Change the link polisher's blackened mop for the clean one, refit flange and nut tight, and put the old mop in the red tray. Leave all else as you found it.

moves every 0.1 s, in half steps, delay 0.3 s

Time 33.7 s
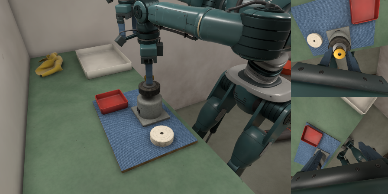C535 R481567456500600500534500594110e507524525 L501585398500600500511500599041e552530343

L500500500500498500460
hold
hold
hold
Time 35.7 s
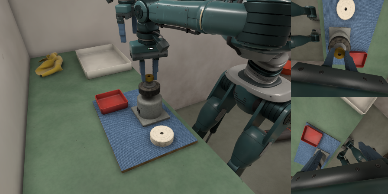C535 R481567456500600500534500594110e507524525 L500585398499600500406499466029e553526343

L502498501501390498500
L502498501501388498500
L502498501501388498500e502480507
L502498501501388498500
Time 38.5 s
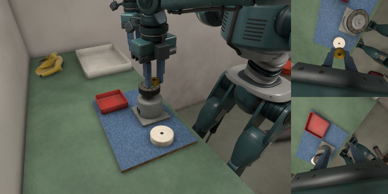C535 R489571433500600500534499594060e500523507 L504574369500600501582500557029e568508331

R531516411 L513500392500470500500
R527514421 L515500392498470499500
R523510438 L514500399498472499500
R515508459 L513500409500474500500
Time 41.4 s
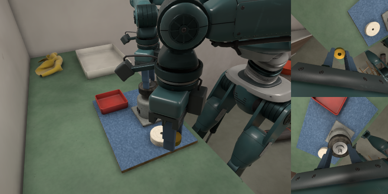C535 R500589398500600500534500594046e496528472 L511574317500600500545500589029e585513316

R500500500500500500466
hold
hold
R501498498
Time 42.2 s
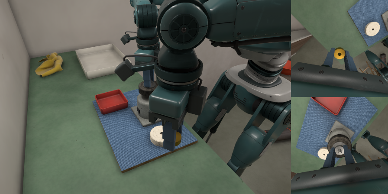C535 R500588398500600500534500594025e496528472 L511574317500600500545500589029e585513316

R488444549
R478468581
R474486599
R474502599
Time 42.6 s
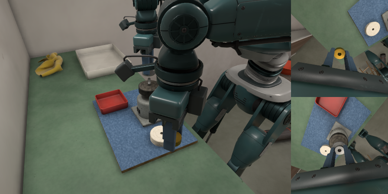C535 R499576400500600499534501594025e497522474 L511574317500600500545500589029e585513316

R477528590
R480556576e508524571
R486582548
R492596521
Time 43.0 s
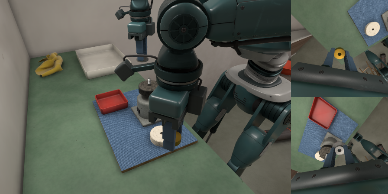C535 R494575421500600499534501594025e497522494 L511574317500600500545500589029e585513316

R497602507
R497602501
R500600500
R500590500
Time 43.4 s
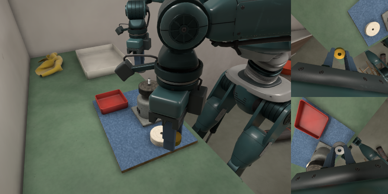C535 R491593430501600500534500594025e497530504 L511574317500600500545500589029e586513316

R500572500e497524490
R500552500e498514489
R498532499e499514491
R500522500
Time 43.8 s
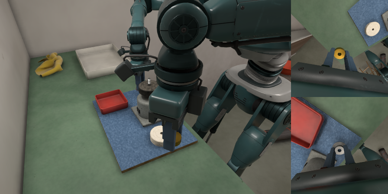C535 R492614430501600500534500594025e496540503 L511574317500600500545500589029e585513316

R500512500
hold
hold
hold
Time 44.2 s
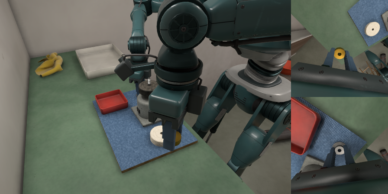C535 R491620430500600500534500594025e496543501 L511574317500600500545500589029e585513316

R500500500502502501540
R500498500502502501540
R500496500500500500540
R500490500500500500540
R500476500500500500540
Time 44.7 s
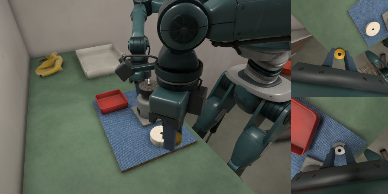C535 R491620430500600501534499594037e496543501 L511574317500600500545500589029e585513316

R500458500500498500540
R502434501500498500534
R502416501
R502404501
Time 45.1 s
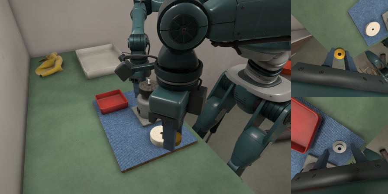C535 R491617430500600500534500594069e496542501 L511574317500600500545500589029e585513316

R500400500
R503398493
R506402483e503454486
R513418458e499454461
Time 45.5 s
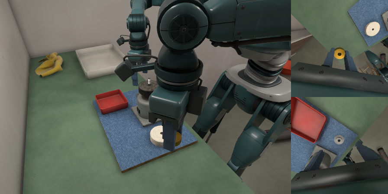C535 R492598430500600500534500594098e497534504 L511574317500600500545500589029e585513316

R519440432
R524468413
R527492405
R525504409498500499500
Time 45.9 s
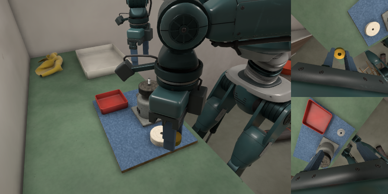C535 R493579423500600500534500594098e497525500 L511574317500600500545500589029e585513316

R522510418
R514520445
R507524469
R502516488
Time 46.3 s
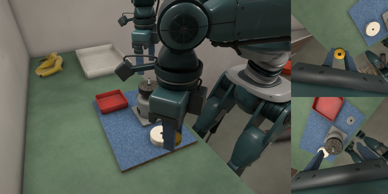C535 R498577404500600500534500594098e496522481 L511574317500600500545500589029e585513316

hold
hold
hold
R500500500
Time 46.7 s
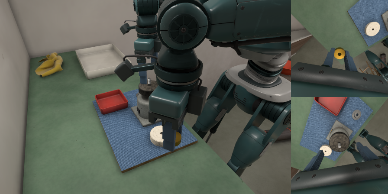C535 R500581398500600500534500594098e497524472 L511574317500600500545500589029e585513316

R500510500
R500528500
R498544499
R497552501
R497550501
R498540499e499512497
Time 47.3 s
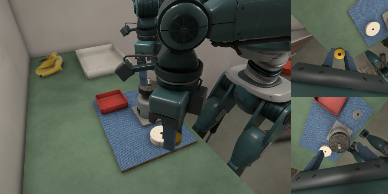C535 R500583398500600500534500594098e497526473 L511574317500600500545500589029e585513316

R500524500
R500510500
hold
R500500500
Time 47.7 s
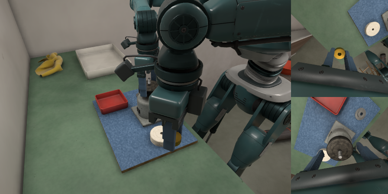C535 R499594398500600500534500594098e496530472 L511574317500600500545500589029e585513316

hold
R500500500500500500460
R500500500500500500460
R500500500500500500460
R500500500500500500460
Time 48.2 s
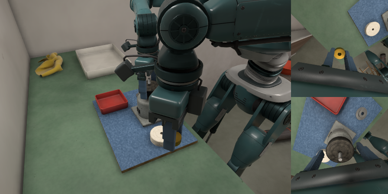C535 R500595398500600500534500594098e496530472 L511574317500600500545500589029e585513316

R500500500500500500460
R500500500500500500490
R500490500500500500490
R500472500500500500490
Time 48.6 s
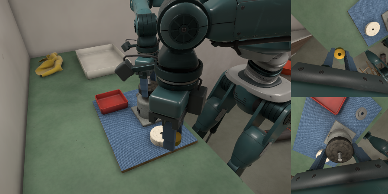C535 R500595398500600500534500594075e496530472 L511574317500600500545500589029e585513316

R500454500
R501444498
R495436502
R482426508
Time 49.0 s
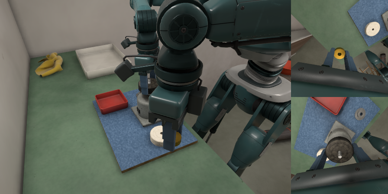C535 R500589398500600500534500594075e496528472 L511574317500600500545500589029e585513316

R457436518
R433464531
R415486539
R408498540
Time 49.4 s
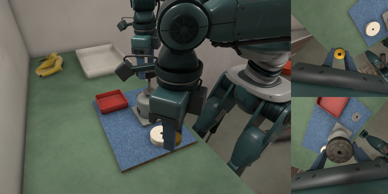C535 R497576399500600500534500594075e497523474 L511574317500600500545500589029e585513316

R407504542500500500500
R411510539
R421530535
R437560526
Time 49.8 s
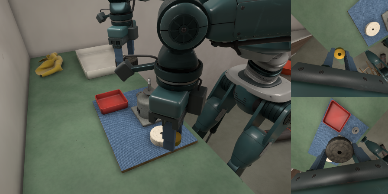C535 R478573407500600500534500594075e496523479 L511574317500600500545500589029e586513316

R458584516
R478596509e496540505
R492594504e497534501
R497588501
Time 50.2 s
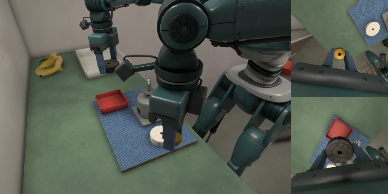C535 R462583414500600501534499594075e495528481 L511574317500600500545500589029e586513316

R500574500498500499500
R500550500
R500530500
hold
